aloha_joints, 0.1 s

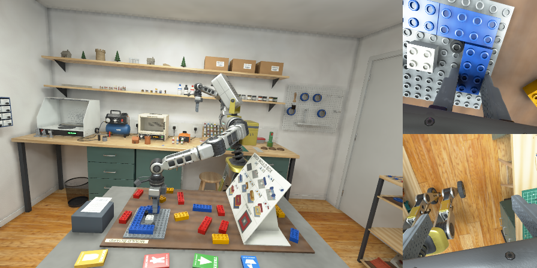R joints 9 127 20 104 -46 105 -156, 297 -358 1283, 0 0 -100, 0 -100 0, 110. L joints 71 54 -90 47 -88 71 -9, 499 506 860, 0 0 -100, -3 -100 0, 30. Torso joints 467. Base. Camera 373 1304 1379, -8 -98 -18, -100 7 7
[1.247, 0.946, -1.576, 0.826, -1.528, 1.248, -0.161, 0.28, 0.157, 2.210, 0.344, 1.823, -0.801, 1.828, -2.722, 1.00, 0.467, 0.000, 0.000, 0.000]

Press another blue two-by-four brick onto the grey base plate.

[1.237, 0.935, -1.574, 0.807, -1.525, 1.239, -0.170, 0.00, 0.156, 2.211, 0.344, 1.822, -0.800, 1.827, -2.722, 1.00, 0.467, 0.000, 0.000, 0.000]
